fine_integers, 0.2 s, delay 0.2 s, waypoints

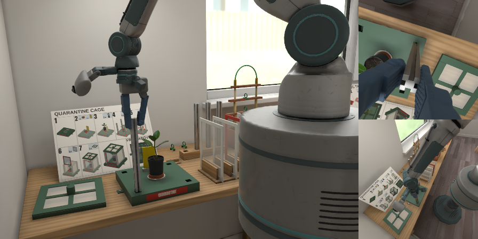R 266 475 267, 0 0 -100, -43 90 0, 19. Base. Camera -646 294 477, 98 3 -21, 2 -100 -3
26567,47453,26713,-6871,30643,-30,1912,0,0,0

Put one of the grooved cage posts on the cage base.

26587,47450,26170,-6891,30619,-8,0,49,-49,1
